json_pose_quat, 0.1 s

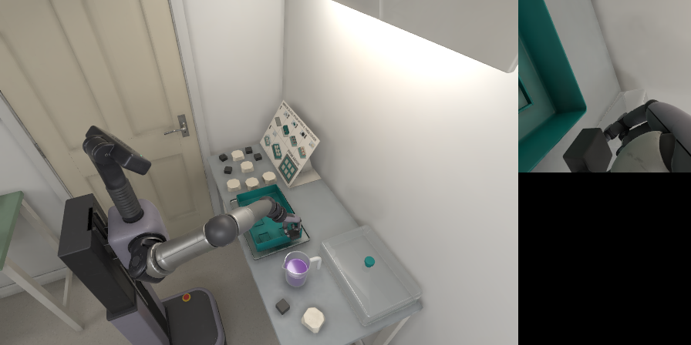R 602 -110 97, 2 -34 -94, 100 6 1, 20, tips 13 16 104, 12 61 105, 5 37 55, -8 34 50. Base. Camera 247 -737 1099, 24 69 -68, 94 -35 -3
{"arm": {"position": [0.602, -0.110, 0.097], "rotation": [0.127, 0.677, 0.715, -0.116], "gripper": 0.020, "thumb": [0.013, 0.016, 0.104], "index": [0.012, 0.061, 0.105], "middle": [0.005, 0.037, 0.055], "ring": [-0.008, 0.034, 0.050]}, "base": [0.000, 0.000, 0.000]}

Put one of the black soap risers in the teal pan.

{"arm": {"position": [0.551, -0.069, 0.098], "rotation": [0.125, 0.686, 0.706, -0.122], "gripper": 0.006, "thumb": [0.014, 0.031, 0.102], "index": [0.014, 0.048, 0.102], "middle": [0.005, 0.037, 0.054], "ring": [-0.008, 0.034, 0.049]}}
